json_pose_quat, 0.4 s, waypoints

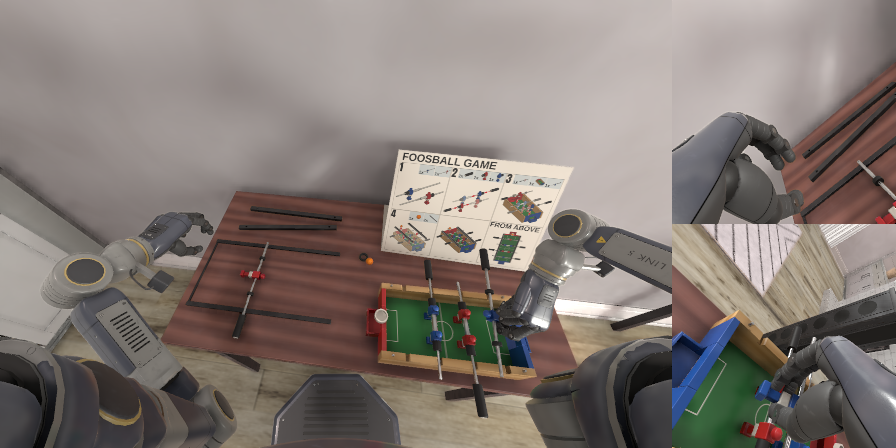R 278 -372 124, 9 30 -95, -98 21 -3, 10, tips 15 36 124, 25 59 125, 7 63 124, -10 40 59, -21 38 54. L 440 318 201, 37 -11 -92, -88 27 -39, 29, tips 14 -25 124, 24 -69 126, 7 -68 125, -10 -40 66, -22 -39 60. Base. Head 0 53. Camera 107 -1 701, 60 0 -80, 0 -100 0
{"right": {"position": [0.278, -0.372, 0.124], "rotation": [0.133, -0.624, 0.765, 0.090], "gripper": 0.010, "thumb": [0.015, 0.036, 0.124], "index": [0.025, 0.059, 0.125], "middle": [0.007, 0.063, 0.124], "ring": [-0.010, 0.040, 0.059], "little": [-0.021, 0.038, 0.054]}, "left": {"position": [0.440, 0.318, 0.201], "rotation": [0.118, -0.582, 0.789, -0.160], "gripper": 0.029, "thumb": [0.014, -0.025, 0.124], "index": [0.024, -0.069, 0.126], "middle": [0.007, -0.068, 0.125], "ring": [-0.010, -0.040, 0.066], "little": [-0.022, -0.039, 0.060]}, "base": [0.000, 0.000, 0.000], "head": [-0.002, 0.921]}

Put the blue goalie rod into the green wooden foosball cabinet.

{"right": {"position": [0.269, -0.401, 0.091], "rotation": [0.094, -0.659, 0.741, 0.082], "gripper": 0.000, "thumb": [0.019, 0.068, 0.108], "index": [0.021, 0.041, 0.117], "middle": [0.006, 0.048, 0.118], "little": [-0.020, 0.038, 0.054]}, "left": {"position": [0.440, 0.319, 0.201], "rotation": [0.118, -0.582, 0.789, -0.161], "thumb": [0.015, -0.024, 0.124], "middle": [0.007, -0.067, 0.125], "little": [-0.021, -0.039, 0.060]}, "base": [0.000, 0.001, 0.000]}
